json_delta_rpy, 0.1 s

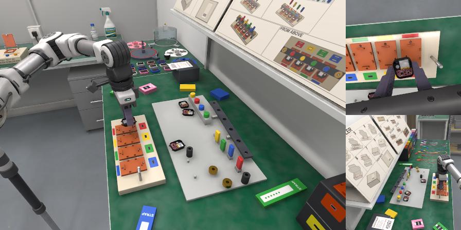R 617 15 81, 0 0 -100, -14 99 0, 37. Base. Camera 601 -566 506, 23 77 -59, 95 -30 -2

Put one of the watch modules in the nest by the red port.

{"arm": {"position": {"x": -2.0, "y": 4.4, "z": -7.5}, "rotation": {"roll": 0.0, "pitch": 0.2, "yaw": -1.5}, "grip": 0.30}}
